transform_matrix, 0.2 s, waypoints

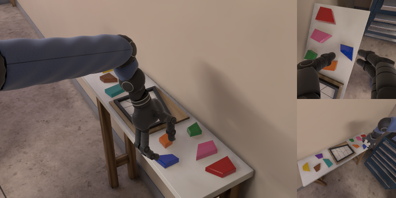R 226 -871 83, 8 -31 -95, -86 46 -22, 64, tips 0 -44 177, 15 42 178, -15 42 178. Base. Camera -515 -1110 820, 76 29 -58, 33 -94 -3
matrix: -0.501 -0.862 0.076 0.226 -0.834 0.458 -0.308 -0.871 0.231 -0.218 -0.948 0.083; gripper: 0.064; thumb: 0.000 -0.044 0.177; index: 0.015 0.042 0.178; middle: -0.015 0.042 0.178
base: 0.000 0.000 0.000

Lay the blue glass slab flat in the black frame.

matrix: -0.494 -0.869 0.037 0.228 -0.858 0.480 -0.184 -0.879 0.142 -0.123 -0.982 0.074; gripper: 0.065; index: 0.015 0.043 0.178; middle: -0.015 0.043 0.178
